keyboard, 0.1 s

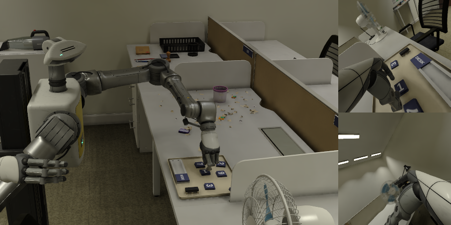R -286 565 1009, 91 18 38, 42 -31 -85, 104, tips 9 -10 133, 25 112 135, 7 113 135, -11 113 131. L 159 888 1572, 0 100 0, -18 0 98, 20, tips 16 -25 122, 17 -76 123, 7 -47 81, -11 -43 72. Base. Camera 920, 0 38 92, 100 -1 0

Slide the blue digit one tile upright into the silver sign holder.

L> a2 f4 s1
